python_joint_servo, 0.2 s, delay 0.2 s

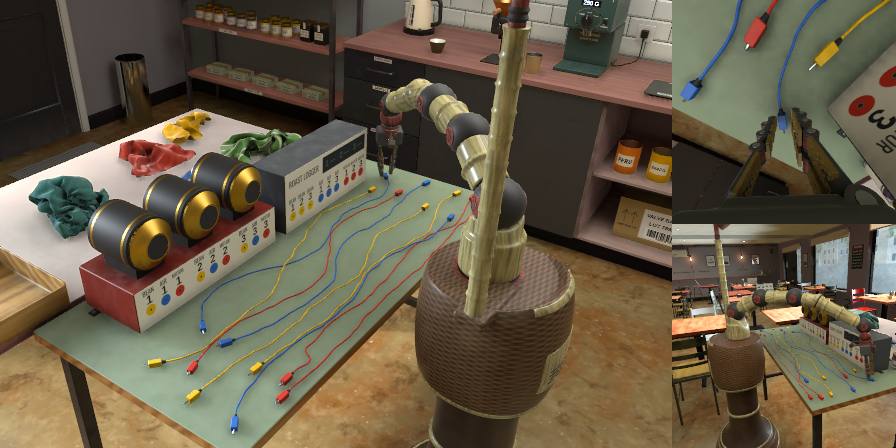R joints 38 65 13 38 -2 54 10, 718 -540 46, 11 -12 -99, 73 68 0, 24. Torso joints 307. Base. Camera -507 1333 1135, 53 -68 -51, -78 -62 1
arm.servo_j([0.658, 1.135, 0.226, 0.666, -0.033, 0.941, 0.180])
arm.gripper.move(0.024)
torso.move(0.307)
base.move(0.000, 0.000, 0.000)

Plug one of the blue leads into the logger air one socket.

arm.servo_j([0.657, 1.135, 0.231, 0.668, -0.039, 0.926, 0.191])
